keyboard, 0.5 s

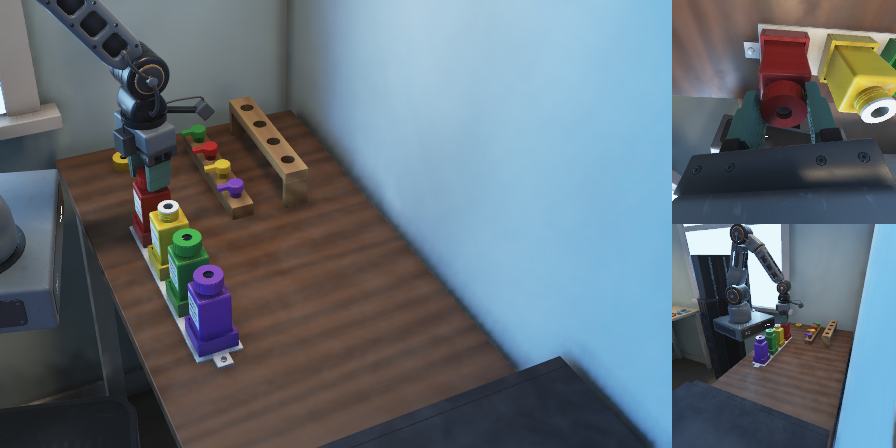R -262 838 1180, 0 100 0, 66 0 -75, 41. Base. Camera 1728, 3 62 79, 100 -5 0

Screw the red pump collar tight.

> i1 e59 x5
